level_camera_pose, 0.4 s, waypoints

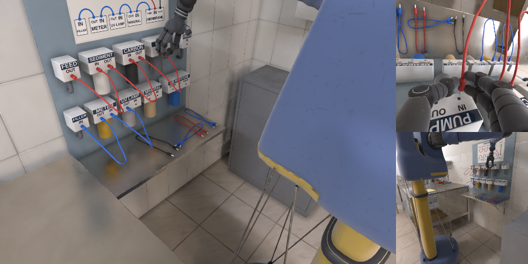R -139 426 1250, -39 91 -9, -58 -32 -75, 7, tips 0 -16 177, 15 13 178, -15 14 178. Base. Camera 1644, 3 57 82, 100 -4 0
R465606562461591491442468425007t500500500i500500500m500500500 B500500500

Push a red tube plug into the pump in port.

R464606564461591491443468424000t500516493i500487495m500487495
